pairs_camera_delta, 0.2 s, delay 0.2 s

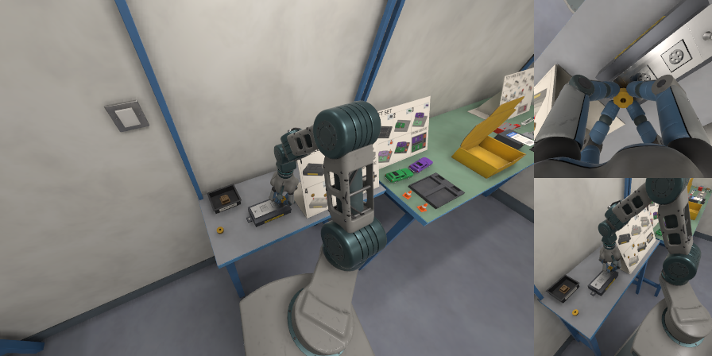R 69 89 862, 1 67 74, -51 -63 58, 22, tips 0 -20 156, 20 0 157, 0 21 156, -20 0 157. Base. Camera 760, 0 -67 -74

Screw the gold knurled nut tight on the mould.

position x=+0 y=-2 z=+0 rotation rx=+0.2 ry=+37.3 rz=+41.5 grip=-15 thumb thumb_x=+0 thumb_y=+13 thumb_z=-7 index index_x=-21 index_y=+0 index_z=-12 middle middle_x=+0 middle_y=-20 middle_z=-11 ring ring_x=+20 ring_y=+0 ring_z=-11 | base forward=+0 left=+0 turn_left=+0.0
